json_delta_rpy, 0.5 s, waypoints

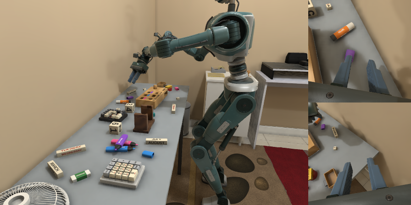R 535 -265 209, 43 63 -64, 82 -57 0, 29. L 574 133 103, 36 53 -77, 83 -57 0, 29. Base. Camera 163 1322 426, 21 -91 -35, -98 -22 0

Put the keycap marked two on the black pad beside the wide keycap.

{"right": {"position": {"x": 0.2, "y": 0.0, "z": -0.3}}, "left": {"position": {"x": -71.1, "y": -189.0, "z": -27.3}, "rotation": {"roll": -1.1, "pitch": 0.6, "yaw": -9.7}}, "base": {"forward": 0.0, "left": -0.1, "turn_left": 0.0}}
